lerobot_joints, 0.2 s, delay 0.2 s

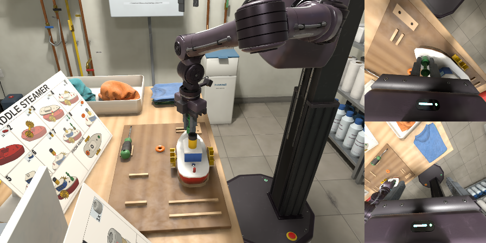R joints 164 28 -130 111 -73 58 -170, 396 -152 437, 0 0 -100, -53 -85 0, 110. L joints 101 42 -118 113 -68 -1 14, 419 175 97, 0 0 -100, -59 81 0, 20. Torso joints 755. Base. Camera 498 950 615, -6 -84 -53, -100 7 0
{"right_j1.pos": 163.8, "right_j2.pos": 28.4, "right_j3.pos": -129.8, "right_j4.pos": 111.5, "right_j5.pos": -73.4, "right_j6.pos": 58.1, "right_j7.pos": -169.5, "right_grip.pos": 100, "left_j1.pos": 100.8, "left_j2.pos": 42.2, "left_j3.pos": -118.1, "left_j4.pos": 112.9, "left_j5.pos": -67.8, "left_j6.pos": -0.6, "left_j7.pos": 14.4, "left_grip.pos": 19, "t1.pos": 754.6, "forward.pos": 0.0, "left.pos": 0.0, "turn_left.pos": 0.0}

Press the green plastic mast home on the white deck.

{"right_j1.pos": 163.8, "right_j2.pos": 28.4, "right_j3.pos": -129.8, "right_j4.pos": 111.5, "right_j5.pos": -73.4, "right_j6.pos": 58.1, "right_j7.pos": -169.5, "right_grip.pos": 100, "left_j1.pos": 99.5, "left_j2.pos": 42.1, "left_j3.pos": -118.7, "left_j4.pos": 112.2, "left_j5.pos": -66.7, "left_j6.pos": -1.9, "left_j7.pos": 13.8, "left_grip.pos": 0, "t1.pos": 754.6, "forward.pos": 0.0, "left.pos": 0.0, "turn_left.pos": 0.0}
